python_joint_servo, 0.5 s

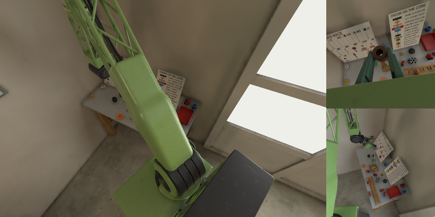R joints 7 42 129 -105 45 -12, 723 -245 404, 21 -71 -67, -96 -29 0, 32. Torso joints 873. Base. Camera -7 143 1066, 43 -42 -80, -70 -71 0
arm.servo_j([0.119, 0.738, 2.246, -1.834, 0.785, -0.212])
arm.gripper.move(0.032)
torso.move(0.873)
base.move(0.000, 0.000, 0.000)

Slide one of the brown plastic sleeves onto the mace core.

arm.servo_j([0.119, 0.794, 2.246, -1.887, 0.801, -0.136])
arm.gripper.move(0.023)
